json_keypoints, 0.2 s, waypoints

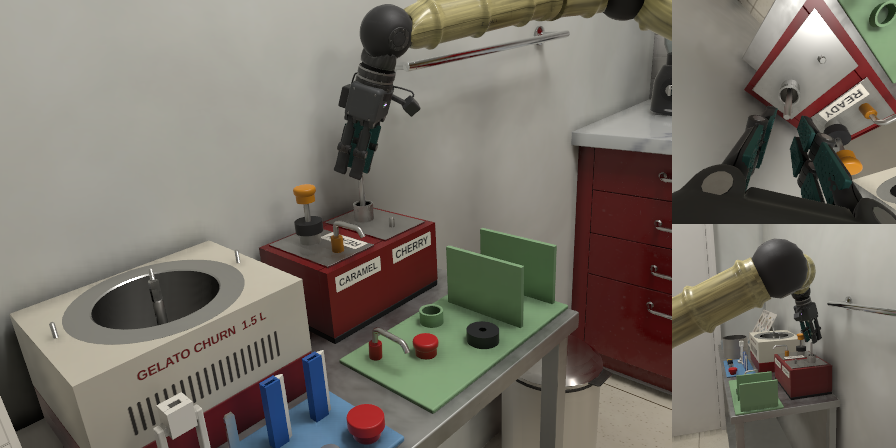R 811 69 237, 31 12 -94, -36 93 0, 30. Camera 117 805 496, 67 -65 -34, -72 -69 -10
{"arm": {"points": [773.3, 54.2, 350.3, 819.9, 45.4, 237.3, 802.0, 92.3, 237.4]}}

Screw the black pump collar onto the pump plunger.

{"arm": {"points": [755.3, 60.1, 383.9, 796.0, 49.7, 268.7, 783.8, 98.3, 270.9]}}
